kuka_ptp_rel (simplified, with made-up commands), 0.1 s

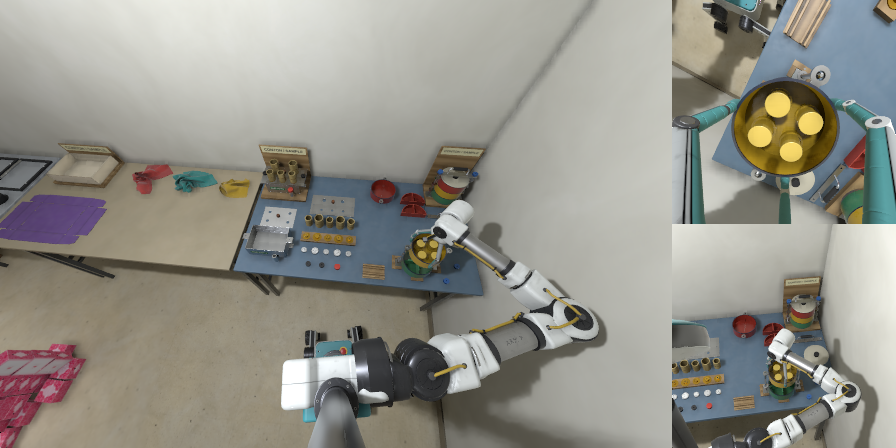R joints 105 84 -105 123 89 -88 48, 443 -449 185, 1 -2 -100, 99 -17 1, 144, tips 0 -77 200, 69 40 200, -67 41 200. Torso joints 391. Base. Head -4 59. Camera 59 -17 1101, 51 -3 -86, -7 -100 -1

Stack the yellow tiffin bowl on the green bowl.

PTP_REL {A1 -0.25, A2 -0.02, A3 -0.11, A4 0.06, A5 -0.22, A6 0.29, A7 0.08}
GRIP(128.6)
